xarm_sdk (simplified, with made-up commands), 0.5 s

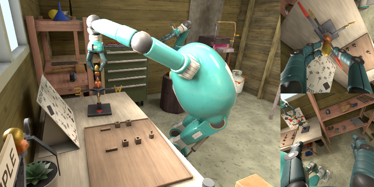R 285 -295 361, 70 51 -50, 48 -85 -21, 126, tips 0 -75 146, 12 74 147, -12 74 147. L 531 367 264, 0 0 -100, -100 7 0, 30, tips 0 24 145, 12 -23 147, -12 -23 147. Base. Camera 20 1261 525, 26 -89 -37, -96 -29 2
right.set_servo_cartesian([285.4, -294.6, 360.9, -157.4, -57.4, 10.1])
right.set_gripper_position(850)
right.move_thumb(0.0, -74.9, 145.6)
right.move_index(11.5, 73.6, 146.7)
right.move_middle(-11.5, 73.6, 146.7)
left.set_servo_cartesian([531.5, 367.2, 263.8, 179.9, 0.0, -94.2])
left.set_gripper_position(204)
left.move_thumb(0.0, 24.2, 145.5)
left.move_index(11.5, -23.3, 146.9)
left.move_middle(-11.5, -23.1, 146.5)
base.move(0.0, 0.0, 0.0)

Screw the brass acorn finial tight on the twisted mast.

left.set_servo_cartesian([532.4, 365.5, 263.8, 179.9, 0.0, -34.0])
left.set_gripper_position(206)
left.move_index(11.5, -23.2, 147.0)
left.move_middle(-11.5, -23.6, 146.5)
base.move(-0.1, -0.2, 0.0)
